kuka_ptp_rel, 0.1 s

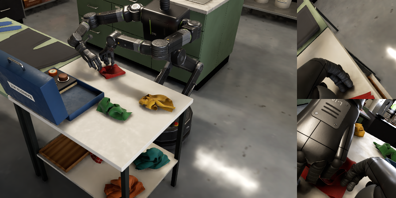R joints 78 55 -71 85 127 -68 -60, 504 -199 23, -13 28 -95, 16 95 26, 30, tips 15 24 124, 24 69 125, 6 69 125, -10 40 66, -21 40 59. L joints 97 -2 -91 83 94 -62 -12, 410 -177 22, 1 17 -98, 10 98 17, 30, tips 15 -24 124, 24 -69 125, 7 -69 125, -10 -40 66, -22 -39 59. Torso joints 182. Base. Camera 1643 998 1044, -65 -45 -61, -59 81 3

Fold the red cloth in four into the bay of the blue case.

R: PTP_REL {A1 0.45, A2 0.38, A3 -0.19, A4 0.77, A5 -0.69, A6 0.32, A7 1.15}
R: GRIP(30.3)
L: PTP_REL {A1 -0.06, A2 0.33, A3 0.28, A4 0.42, A5 -0.12, A6 0.39, A7 0.05}
L: GRIP(31.1)
